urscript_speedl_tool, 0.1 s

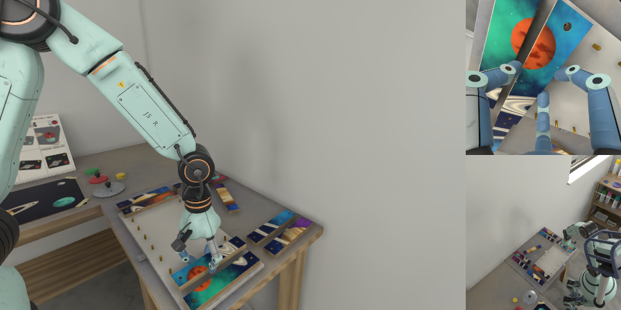R -77 440 429, 1 100 -1, -65 2 76, 42, tips 0 -38 147, 20 13 145, -23 13 145. Base. Camera 485, 0 37 93, 100 1 0

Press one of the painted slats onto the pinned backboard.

speedl(in_tool([-0.001, 0.000, 0.031, 0.00, 0.00, 0.00]), a=5)
rq_move(206)
set_thumb([0.000, 0.000, 0.000])
set_index([0.000, 0.000, 0.000])
set_middle([0.000, 0.000, 0.000])
set_base([0.000, 0.000, 0.00])
